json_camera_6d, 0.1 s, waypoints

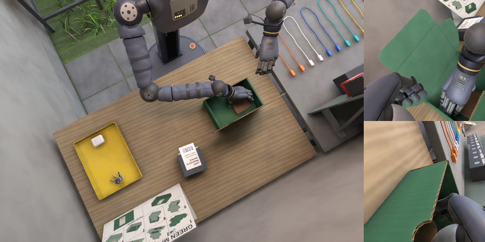R 301 -103 1180, 26 55 79, 87 -49 5, 96, tips 15 -8 124, 21 103 125, 4 105 125, -13 101 121, -28 101 104. L 340 -255 1001, 0 33 94, 3 -94 33, 68, tips 15 -5 124, 21 -88 125, 4 -88 125, -12 -88 122, -28 -89 109. Base. Camera 1174, 0 -15 -99
{"right": {"position": [0.301, -0.103, 1.180], "rotation": [-0.418, -0.673, 0.610, 0.870, -0.491, 0.054], "gripper": 0.096, "thumb": [0.015, -0.008, 0.124], "index": [0.021, 0.103, 0.125], "middle": [0.004, 0.105, 0.125], "ring": [-0.013, 0.101, 0.121], "little": [-0.028, 0.101, 0.104]}, "left": {"position": [0.340, -0.255, 1.001], "rotation": [-1.000, -0.024, 0.011, 0.026, -0.944, 0.328], "gripper": 0.068, "thumb": [0.015, -0.005, 0.124], "index": [0.021, -0.088, 0.125], "middle": [0.004, -0.088, 0.125], "ring": [-0.012, -0.088, 0.122], "little": [-0.028, -0.089, 0.109]}, "base": [0.000, 0.000, 0.000]}

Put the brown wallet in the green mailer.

{"right": {"position": [0.299, -0.115, 1.128], "rotation": [-0.416, -0.675, 0.609, 0.872, -0.487, 0.055], "gripper": 0.095, "thumb": [0.015, -0.007, 0.125], "index": [0.021, 0.104, 0.125], "middle": [0.004, 0.104, 0.125], "ring": [-0.013, 0.101, 0.121], "little": [-0.028, 0.101, 0.105]}, "left": {"position": [0.339, -0.255, 1.001], "rotation": [-1.000, -0.024, 0.011, 0.026, -0.944, 0.328], "gripper": 0.067, "thumb": [0.015, -0.005, 0.124], "index": [0.021, -0.088, 0.125], "middle": [0.004, -0.089, 0.125], "ring": [-0.012, -0.088, 0.122], "little": [-0.028, -0.091, 0.109]}, "base": [0.000, 0.000, 0.000]}
